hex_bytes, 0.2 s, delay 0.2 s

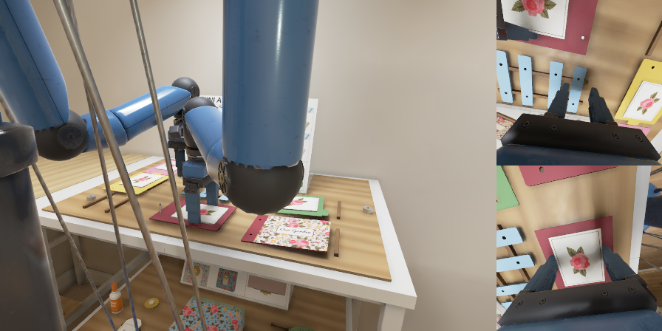R -102 289 613, 0 100 0, -31 0 -95, 84. L -165 248 764, 0 100 0, -95 0 30, 38. Base. Camera 316, 0 28 96, 100 -1 0

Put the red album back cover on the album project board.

80080080080080080036980080080080080080097E800800800
